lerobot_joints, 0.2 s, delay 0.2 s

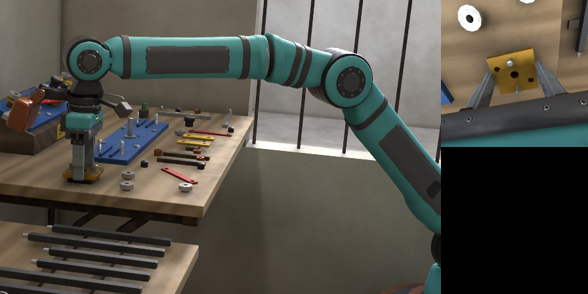R joints -34 39 52 0 88 23, 864 532 24, 0 0 -100, -18 98 0, 66. Camera 250 1839 447, 24 -94 -24, -96 -26 7
{"j1.pos": -33.6, "j2.pos": 39.0, "j3.pos": 52.4, "j4.pos": -0.1, "j5.pos": 88.2, "j6.pos": 23.3, "grip.pos": 60}

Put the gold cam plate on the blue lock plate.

{"j1.pos": -31.5, "j2.pos": 37.6, "j3.pos": 47.9, "j4.pos": -0.2, "j5.pos": 94.4, "j6.pos": 21.7, "grip.pos": 50}
